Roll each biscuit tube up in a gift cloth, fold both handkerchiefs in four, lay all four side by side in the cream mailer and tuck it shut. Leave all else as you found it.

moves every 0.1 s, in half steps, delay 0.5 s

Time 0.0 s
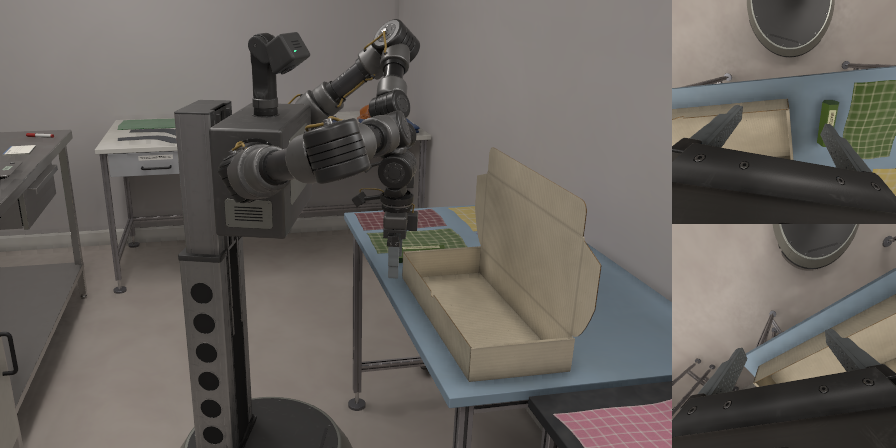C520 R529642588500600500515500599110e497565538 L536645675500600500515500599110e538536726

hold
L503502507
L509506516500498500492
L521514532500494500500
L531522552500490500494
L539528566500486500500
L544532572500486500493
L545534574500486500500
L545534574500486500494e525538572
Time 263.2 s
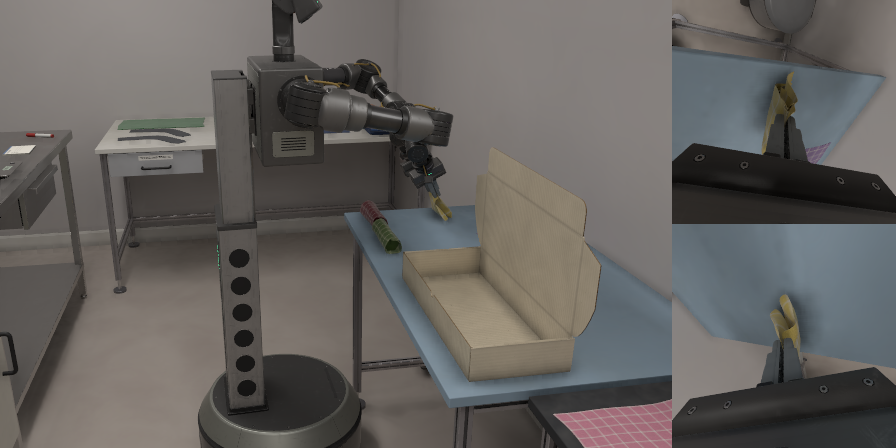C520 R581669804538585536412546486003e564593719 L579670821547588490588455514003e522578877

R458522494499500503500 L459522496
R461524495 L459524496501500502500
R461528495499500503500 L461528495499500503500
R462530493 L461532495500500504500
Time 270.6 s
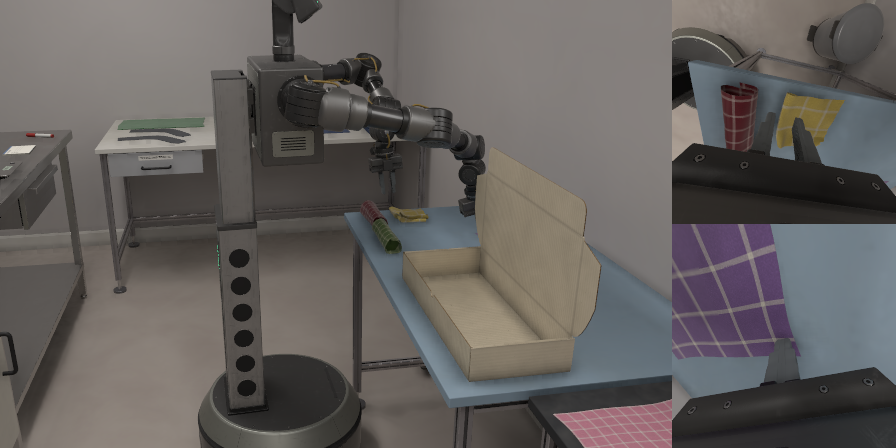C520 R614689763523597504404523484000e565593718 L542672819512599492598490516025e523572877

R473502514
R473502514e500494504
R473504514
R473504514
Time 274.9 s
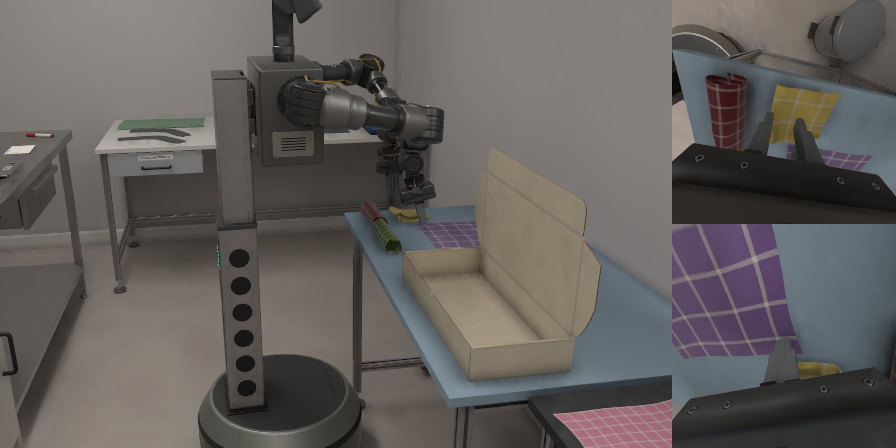C520 R569687785522597504404523484000e561593728 L549672816509599491598492516029e525573873

R543492438500500511500 L553504477502500504500
R543494438500500511505e518484440 L551506478502500504503
R544494440500500511500 L552506480500500504500
R543492438502500510505 L550506479500500504500e523502447
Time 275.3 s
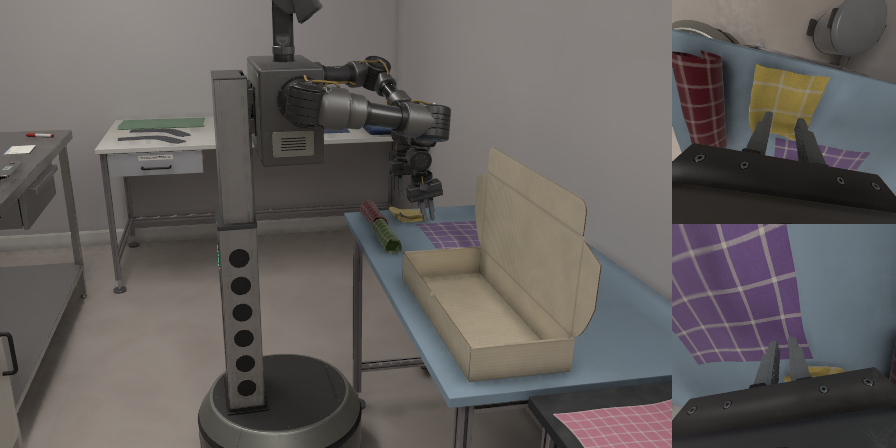C520 R574683778519598504403519484014e564590722 L559674812506599492599495516032e531574865

R543492438503500512500 L548508475
R543492438503498512504 L543510473
R542494440500498511500 L538512473
R539496444500500509503 L536512473502500499503
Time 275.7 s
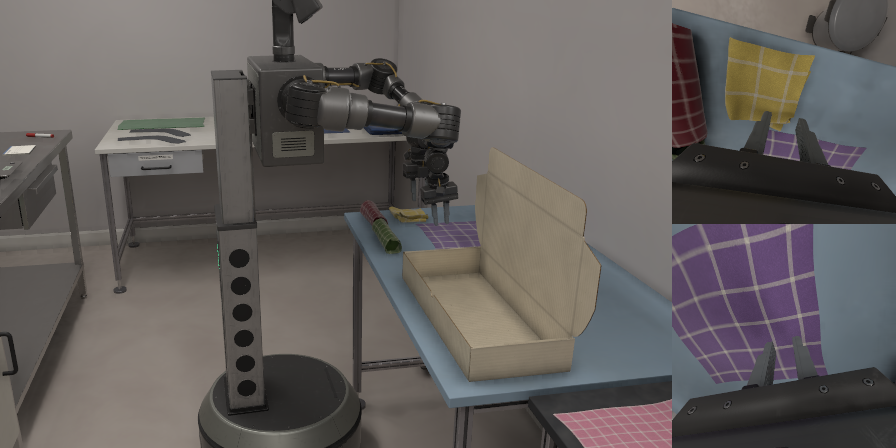C520 R582682765511599505402512484025e568588709 L570675807503600493599498516035e536575856

R535500450501500506500 L534514472
R531502456500500504500 L534516472500500500504
R527506462 L535514470
R522508466500500500503 L533514470
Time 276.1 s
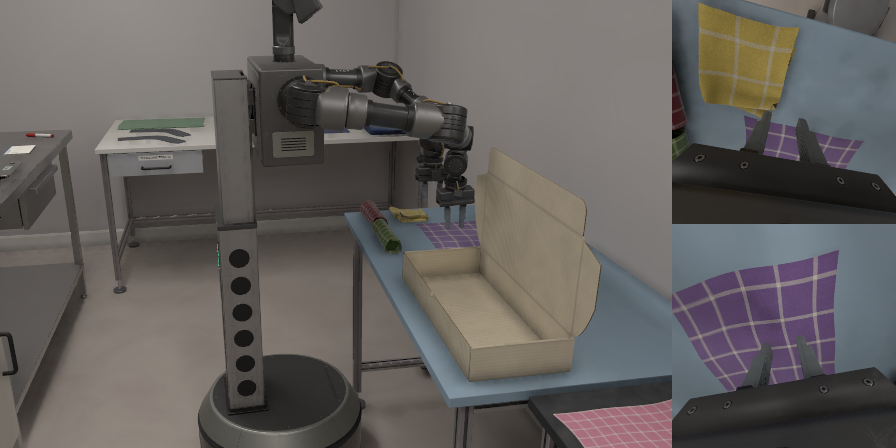C520 R591680753504600507401505484034e571586697 L579677802501600493599500516035e540576845

R520510472 L532514473
R517508475 L531514476
R514506481 L524510481
R508504488 L516506487
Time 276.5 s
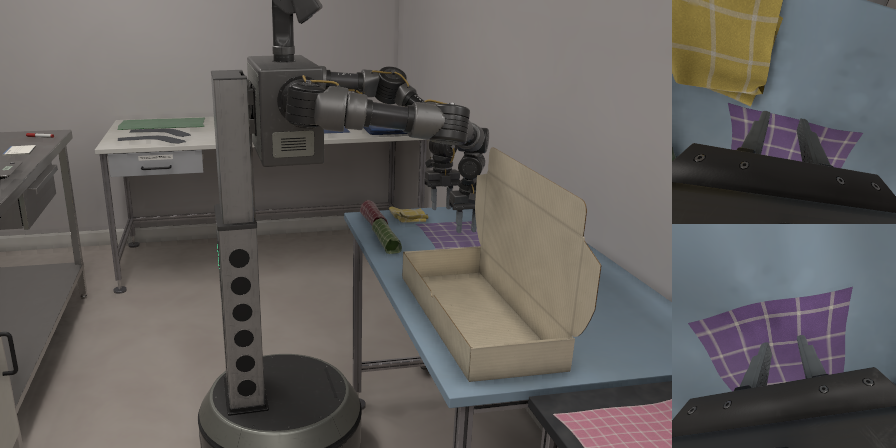C520 R599680742499600507401500483037e571585691 L587680795501600493599501516039e543581832

L508502492
hold
R500498500 L500500500
hold
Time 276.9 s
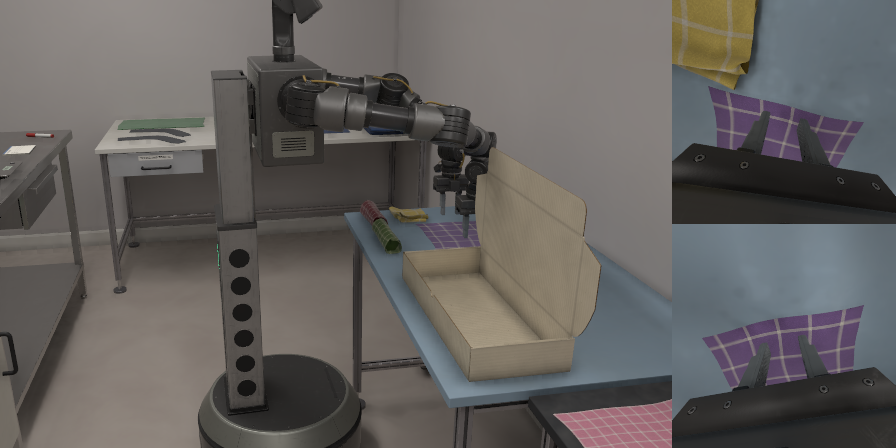C520 R602682737499600507401500483040e571586688 L593682791501600493599501516039e543584823

hold
R501508502 L502506499
R502514504500500500497 L502514499500500500497
R501522506498500501500 L502520499
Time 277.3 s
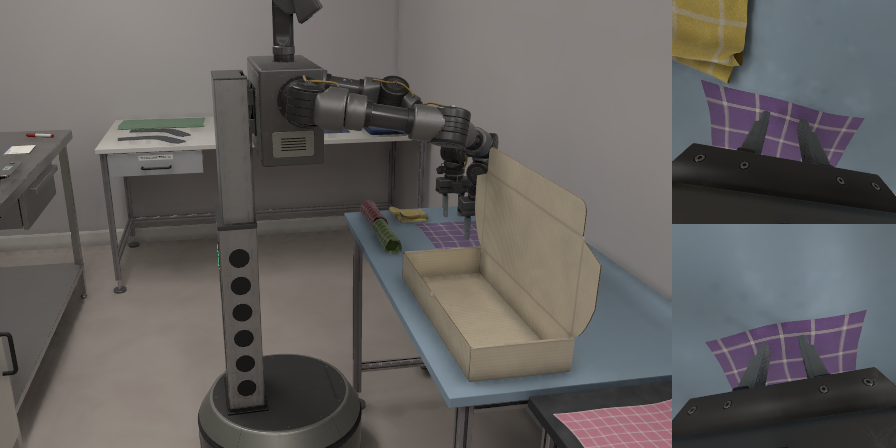C520 R603683736499600507401500484040e571586687 L594683789501600493599500516039e543585818

R502524506 L502522499
R502524504 L504520498
R501518502 L502518499
R500512500 L500514500
R502510499 L500510500
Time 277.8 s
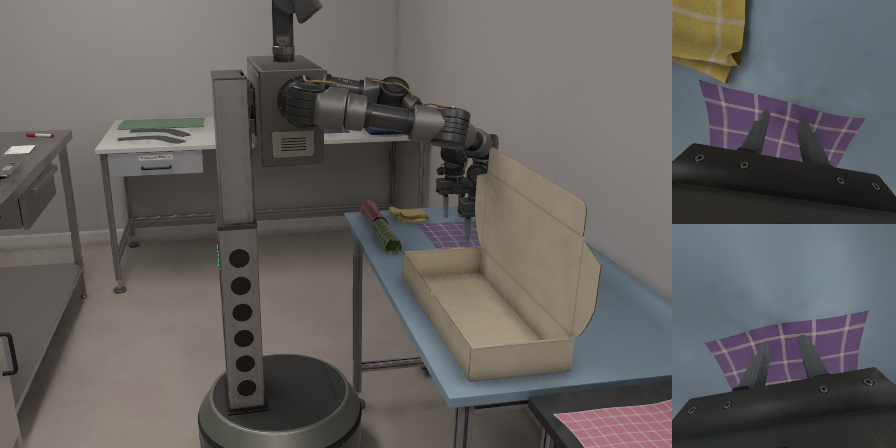C520 R603684737499600507401500483040e571587688 L594684789501600493599500516039e543587817

R500508500 L500506500
R498506501 L500506500
R498504501500500500497
R500504500500500500495 L500504500500500500495
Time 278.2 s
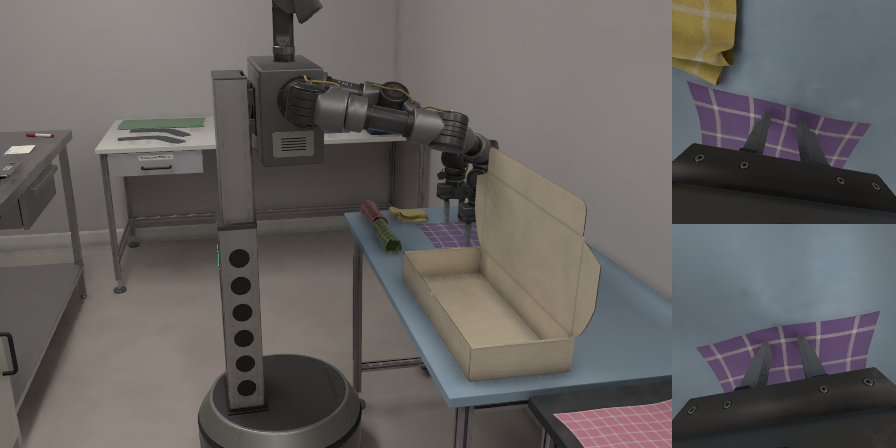C520 R603688738499600506401500484037e570590691 L595688789501600493599500516036e542590814

hold
R504504500500500500495 L503504501
hold
R504504500500500500495 L503504501500500500495
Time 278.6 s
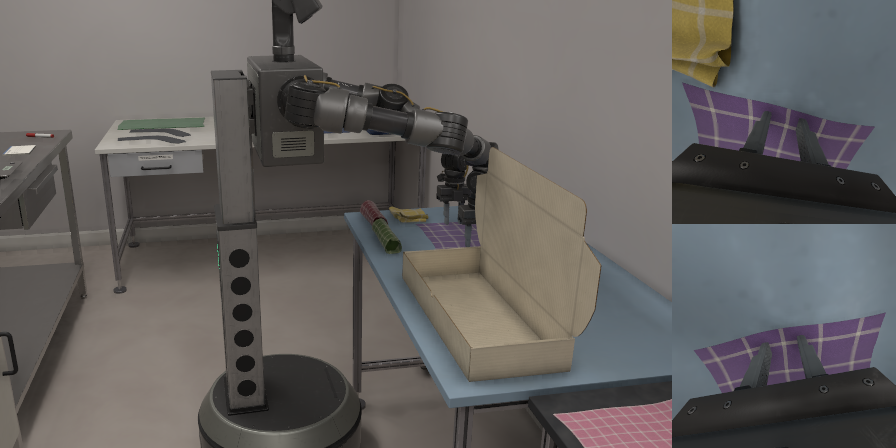C520 R603690737499600506401500484037e570591692 L595690789501600493599500516036e542592813

L504504500
R504504500500500500496 L504504500500500500495
hold
R504504500500500500495 L503504501500500500495
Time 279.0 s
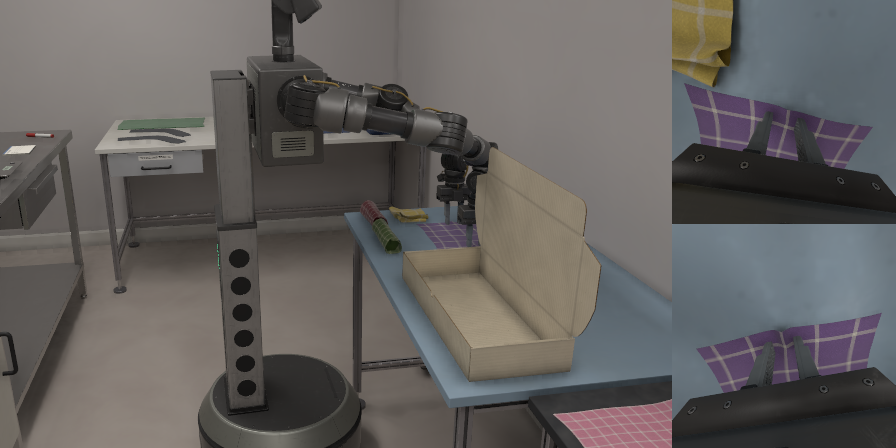C520 R603690738499600506401500483027e570591692 L595690789501600493599500516031e542592813

L503504501
R503504503500500500496 L504504500501500502495
R505504502
R504504500500500500497 L504504500500500500497
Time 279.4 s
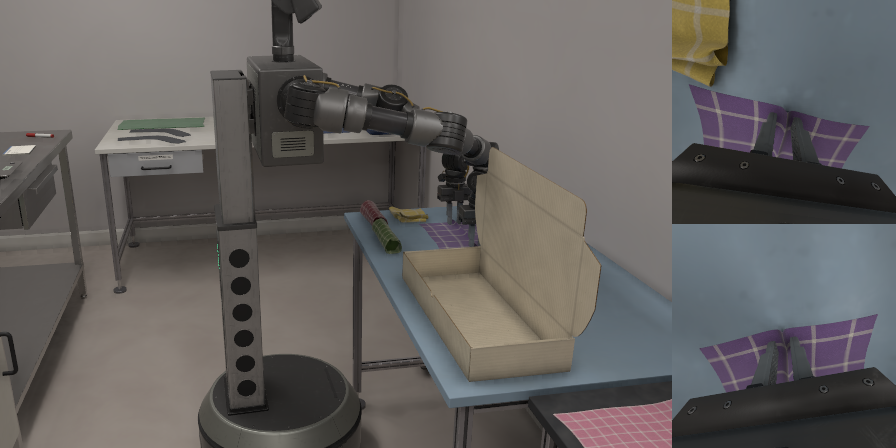C520 R604690738499600506401500484018e570591693 L596690789501600493599500516021e542592812

hold
R503504501500500500497 L503504501500500500497
R504504500 L503504501
R504502500 L503504501
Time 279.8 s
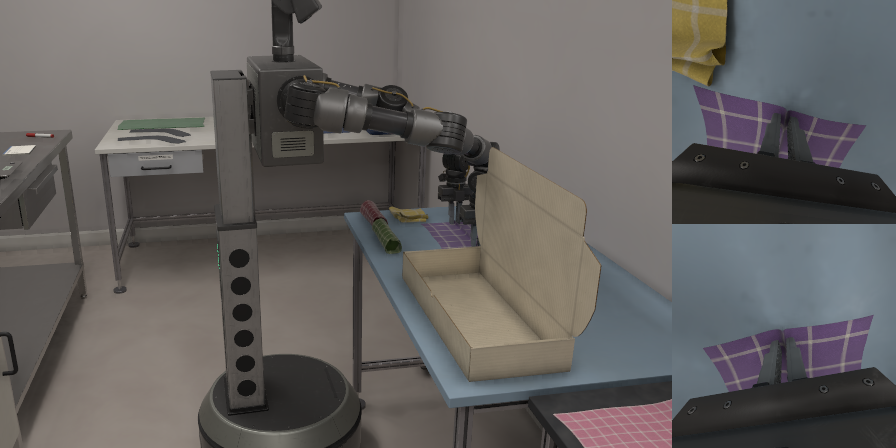C520 R605690738499600506401500484009e570591693 L596690789501600493599500516011e542593810

R503502501500500500505 L503504501
hold
hold
hold
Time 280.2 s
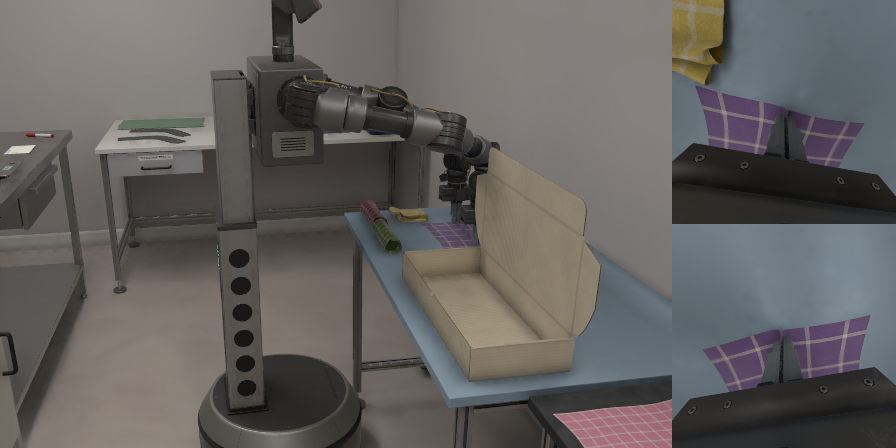C520 R605690738499600506401500484002e570591694 L597690789501600493599500516002e541593809

hold
hold
R502496499 L501500502
R502488499 L501494502
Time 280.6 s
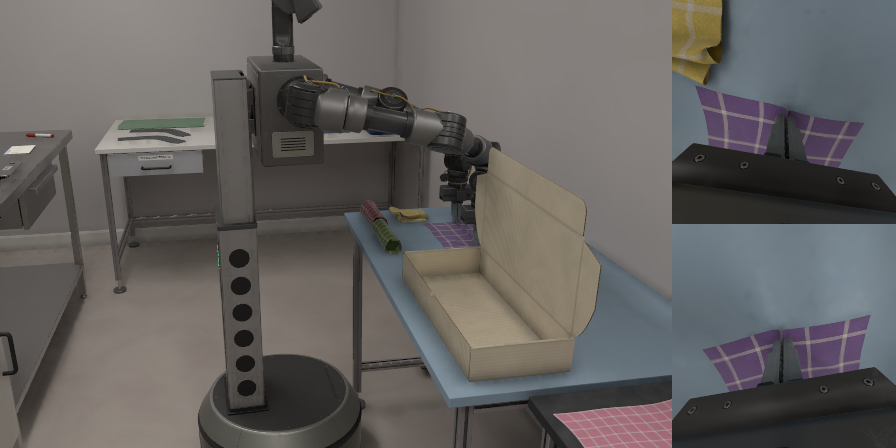C520 R606690738499600506401500484002e570591695 L597690789501600493599500516002e541594808

R501478502e504478494 L501482502
R499468503 L501470502
R499460503 L499460503
R500454504499500498500 L500454504499500498500
R502448510500500496500 L502448510500500496500
R502442514502500495500 L502440514500500496500
R503436516502500495500 L503436516502500495500e504442544
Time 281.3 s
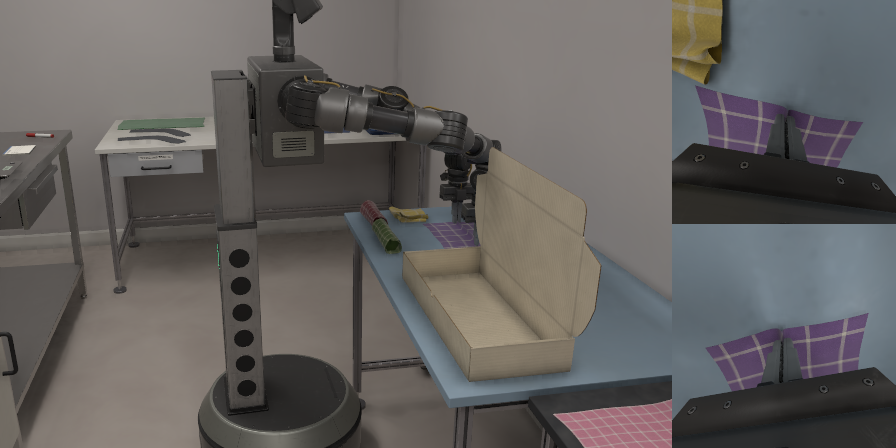C520 R606687738499600506401500484002e571588693 L598688790501600493599500516002e542591811

R503436516502500495500 L503436516501500493500e501440543
R503440516500500491500 L503440516500500491500
R505446515502500488500 L505444515502500488500
R505460515503500481500 L506460515504500483500
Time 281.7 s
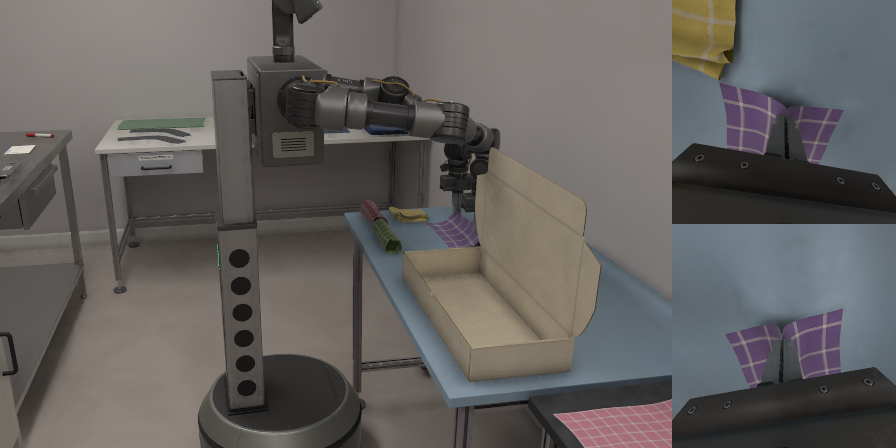C520 R606679739501600506401502484002e571583692 L598680791502600493599499516002e543584816

R510470513505500476500 L508472514504500479500
R508482509504500479500 L508482509504500479500
R506488508503500486500 L505488507502500484500
R502494506502500490500 L504494505500500491500
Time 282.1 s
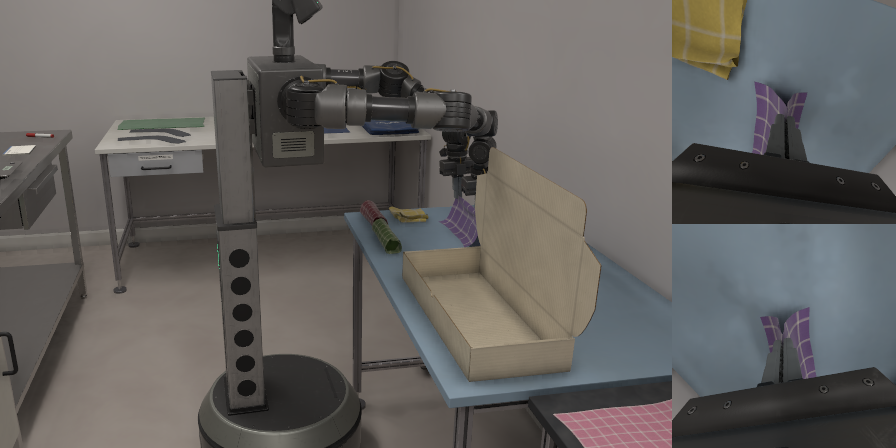C520 R607666742506600507402507484002e572575690 L599667794508600494598493516002e544573826

hold
hold
hold
hold
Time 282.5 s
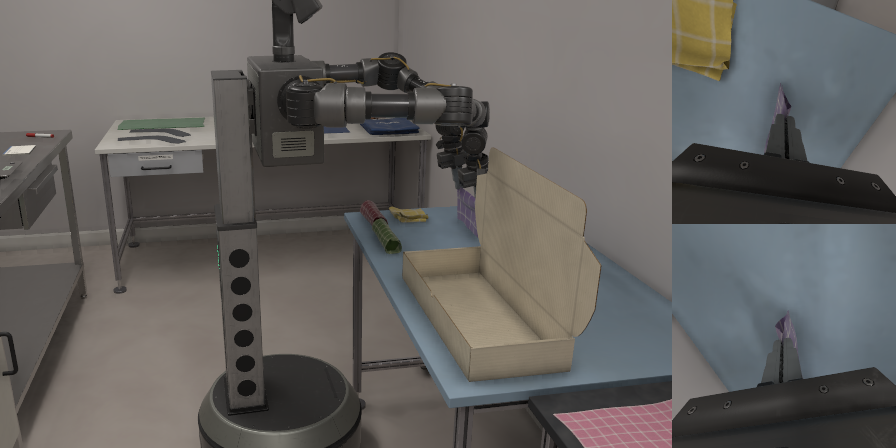C520 R608660745519598509403521484002e572572686 L600660796521598497597480516002e542567834

hold
hold
hold
hold
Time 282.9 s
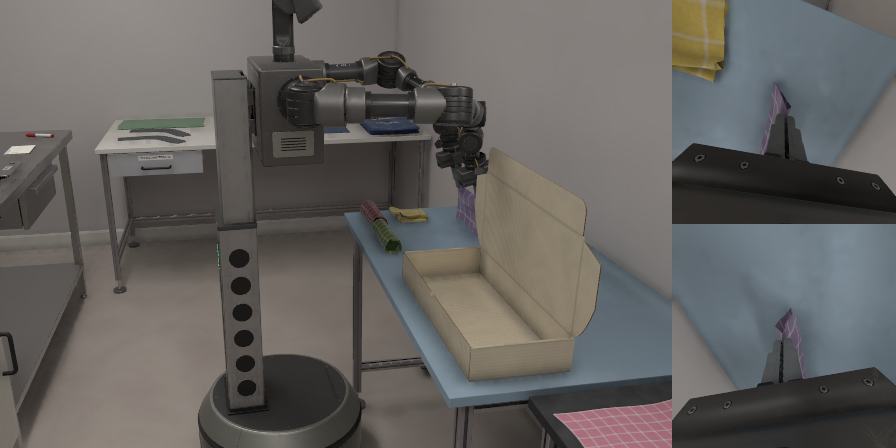C520 R609659746524597510404525484002e572572685 L601660797525597497596476516002e542567836

hold
hold
hold
hold
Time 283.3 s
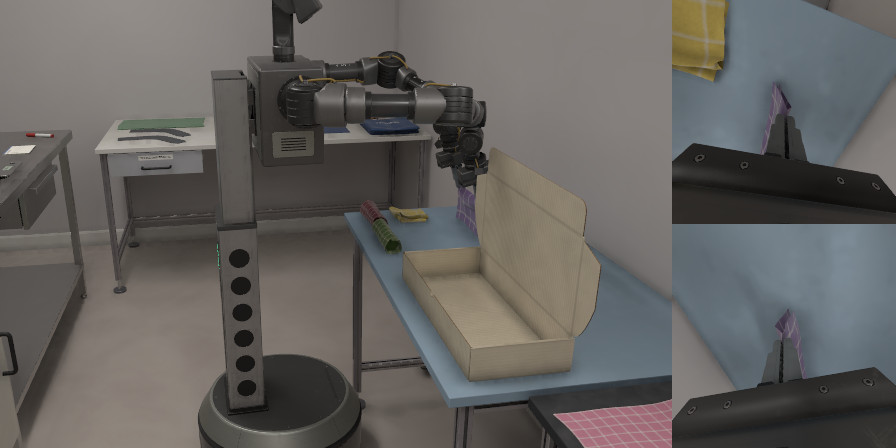C520 R609659746523597510404525484002e572572685 L601660797524597497596476516002e542567836

hold
hold
hold
R500504500500500496500 L498504501502500495500
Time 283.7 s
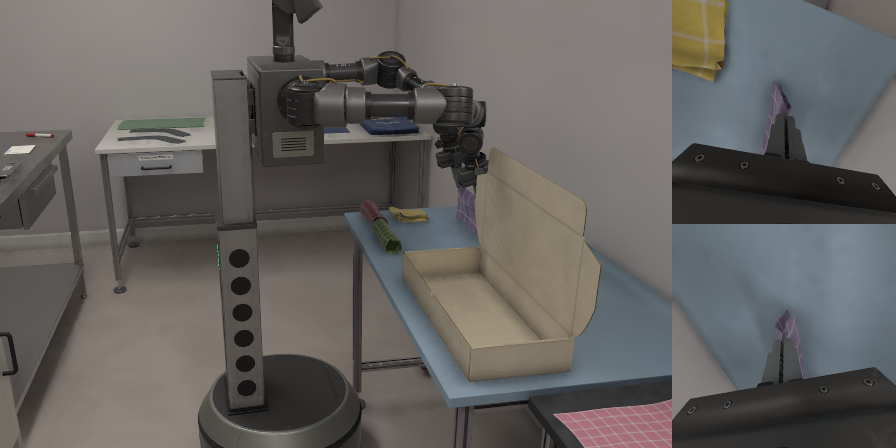C520 R609659746523597510404525484002e572572685 L601660797524597497596476516002e542567836

R499510498502500488500 L497510499503500488500
R495518498502500484500 L496518500503500481500
R490522498504500479500e498514481 L493520499504500479500
R485520496504502483500e499510483 L486520497504502483500
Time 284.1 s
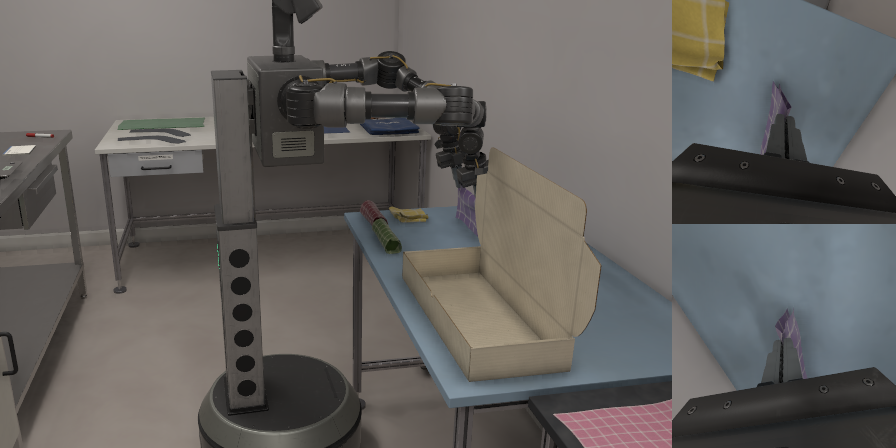C520 R609659746523597510404525484002e572572685 L601660797524597497596476516002e542567836

R480516494503502488500 L481518495502502488500
R474514491501504493500 L480514494501504493500
R470512491500504496500 L479510492500504496500
R467510490499504498500 L476508491499504498500
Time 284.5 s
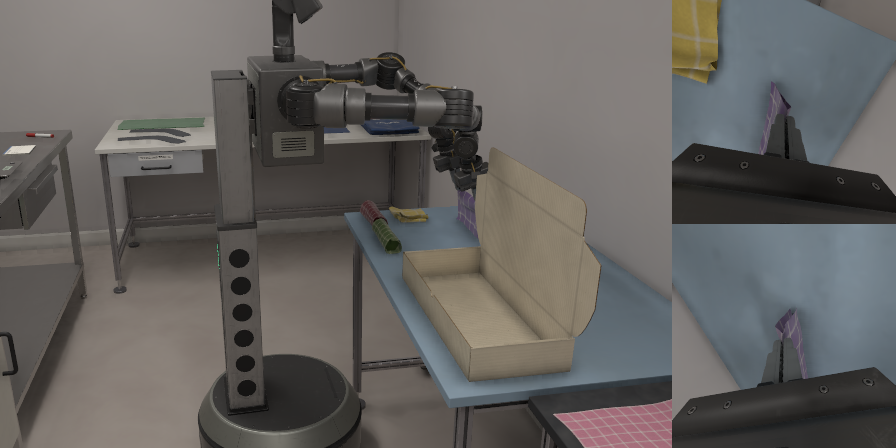C520 R608662745533594511407535485002e572574683 L600663797535594499593466515002e541569840

R467508488500504500500 L476508489499506498500
R467508488500506500500 L476508489500506500500
R467508488500506500500 L476510489500506500500
R467510488500506500500 L476510491500506500500
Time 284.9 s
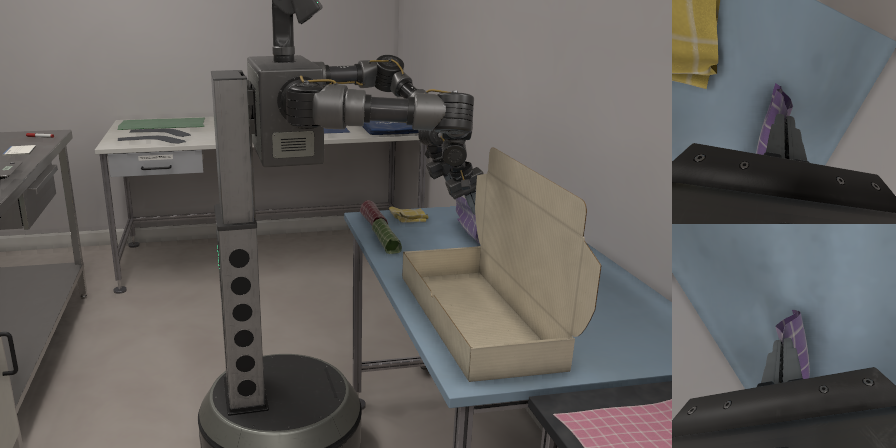C520 R603665744539591512410541487002e571576680 L596666796541591499591460513002e541571842

R466510486498506501500 L476510491500506500500e501500502
R464512487499508503500 L477512488501506502500e503502497
R462514488499508503500 L479512487501508502500e501506497
R461518486501510502500 L477516488501510502500e501510502
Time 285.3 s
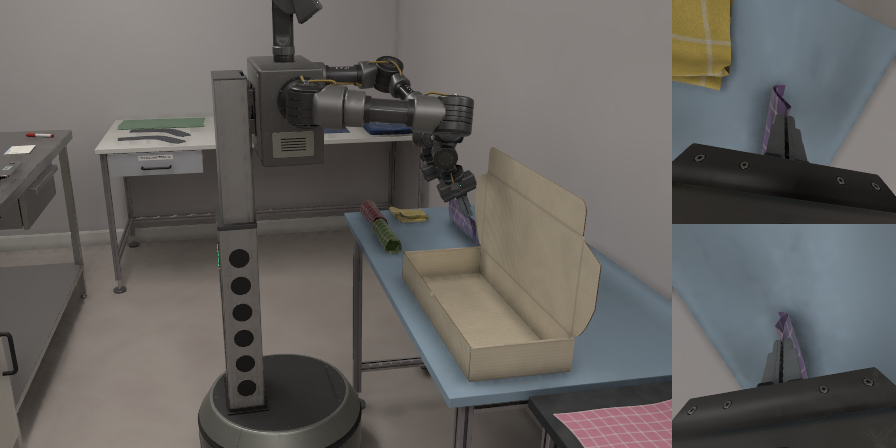C520 R597666742540591511409541490002e571577679 L592667794541591497591460510002e540572843

R460518487500510500500 L478516490498510501500e497506503
R462518488500510500500 L478518490499510503500e500508500
R460518489499508503500e500508515 L479518487501510502500
R460522489500508504500e501504517 L477524488501510502500
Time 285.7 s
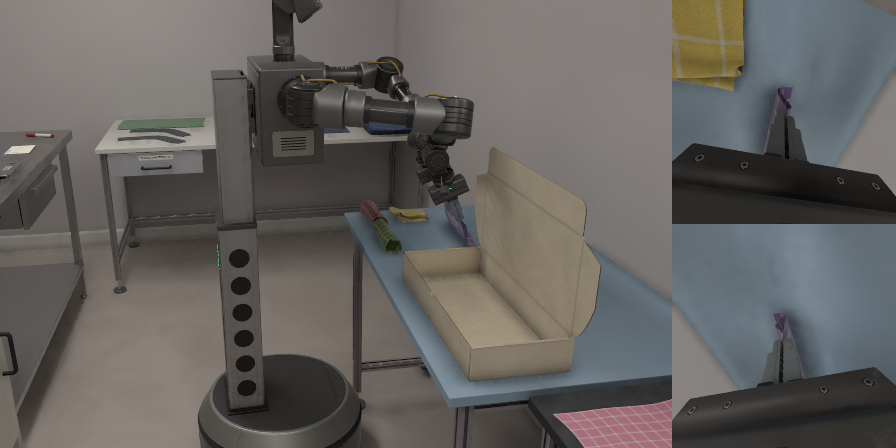C520 R589669739540591508409540495002e571579679 L587670791540591495592460505002e540573843

R465520489500510504500e503490523 L482520488499508503500
R463526490500510504500e501504522 L478528490500508504500
R464526492500508504500e500512515 L479526492500508504500
R464526492500508504500e498522512 L481526491500508504500
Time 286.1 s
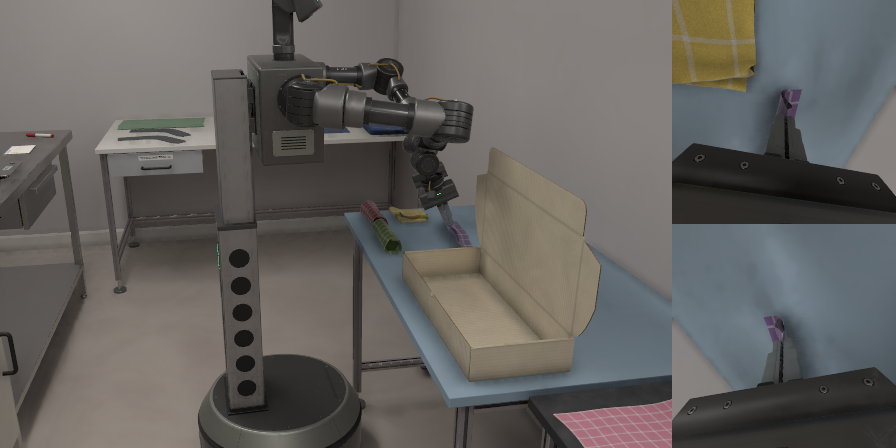C520 R582673737540591506408540501002e571581680 L583673789539592493592461499002e540574843

R466528491500508504500e498526510 L480526489501510506500
R466528491501510506500e497524508 L480526489501510506500
R466528491501510506500 L480526489500508504500
R464528492500508504500 L479528492502508504500
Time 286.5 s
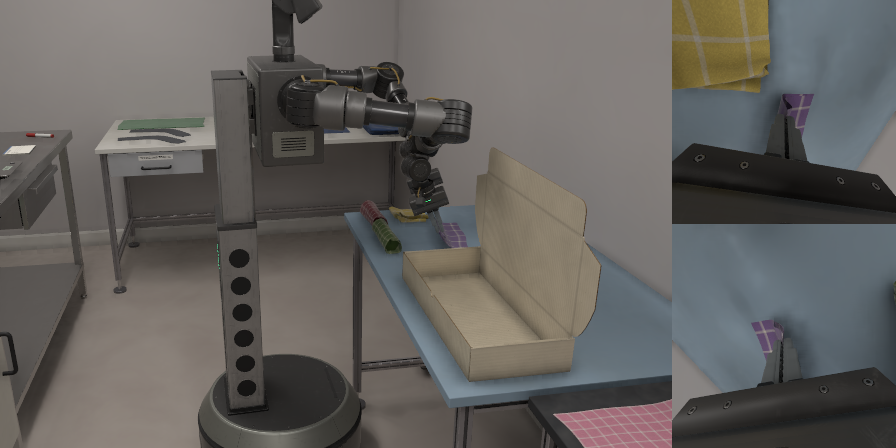C520 R575677735538593503407537507002e571582684 L579678787536593491593463494002e540577843

R465526494500506504500 L481526491502508504500
R472520495502506504500 L485520491502506504500
R481514495501506502500 L489514494499504503500
hold
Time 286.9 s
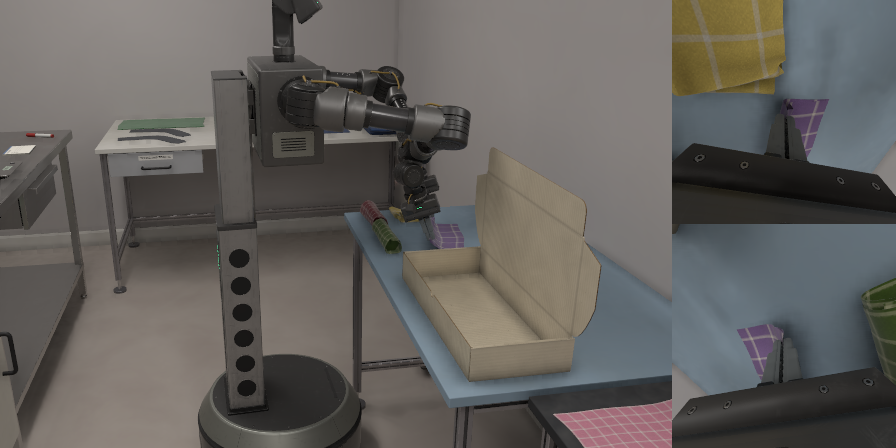C520 R568683733534594502407534512002e571586686 L575683785532594488593467488002e540580842

R497502499
hold
L500500500
hold
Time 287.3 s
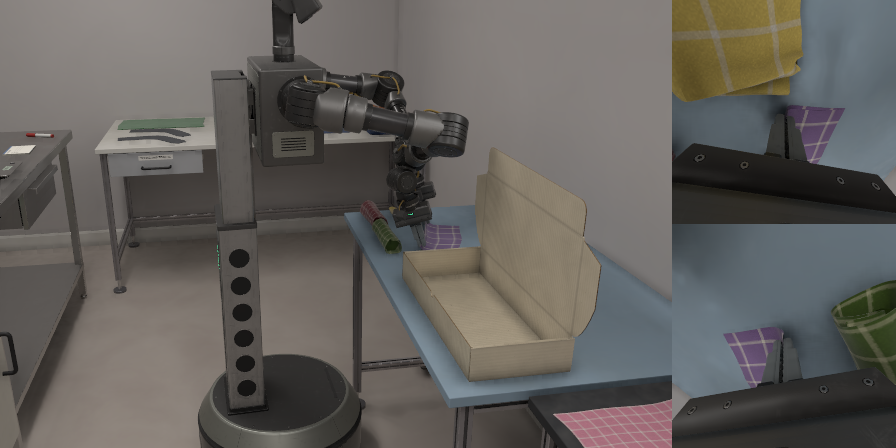C520 R562687732532595501407531517002e570591688 L571688783529595488594469483002e540584840

R497500499502500504510 L497500499502500504507
R494498502501500508507 L494498501503500507500
R490494502503500512515 L490494502503500512510
R486492504503500516500 L486490502503500516500
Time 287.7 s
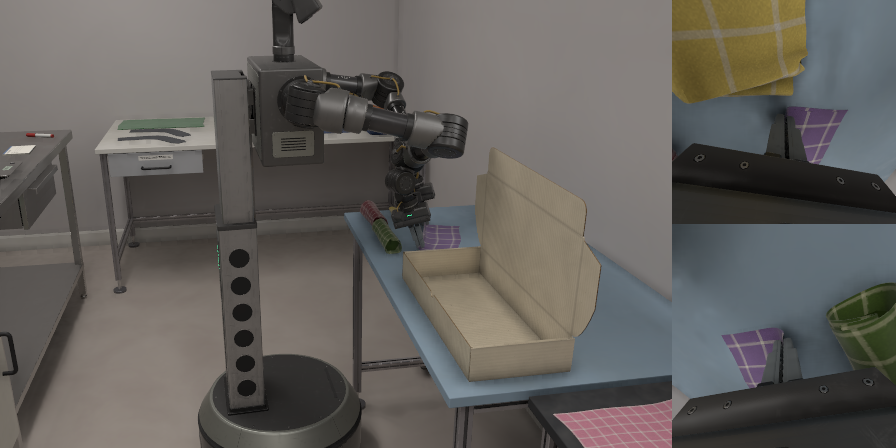C520 R561688732532595500407531518002e570592688 L571688783529595487594469483002e540585841

R484488503503500518514 L484488503503500518505
R484486503503498518500 L483488501503500518500
R493482503503494516505 L485482500503496516505
R504476505504492514500 L487476499502492514500
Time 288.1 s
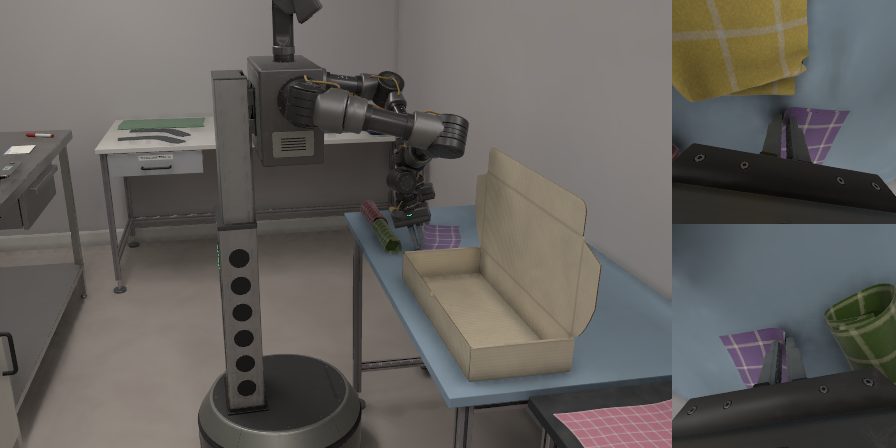C520 R560688732527596501405527518008e570592686 L570688783524596488595474482017e541584839

R513474505503488512504 L489474496501488513503
R519476505502484510500 L489476494500484511500
R527482506501478508500 L490482491500478509500
R534488507502472506500 L488488488500472504500
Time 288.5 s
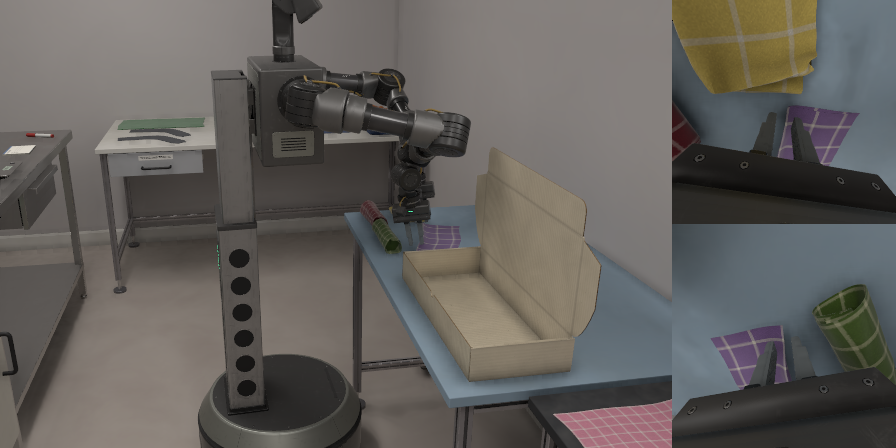C520 R557685733517599503403516517027e570590682 L567686784514599490597485482027e541582838

R539494509502468506504 L487494486499468503505
R541496508503468503500e500486491 L488496483497468503500
R540496511503468503500e502484499 L488498483497468503500
R538496512501468502500 L490498482497468503500
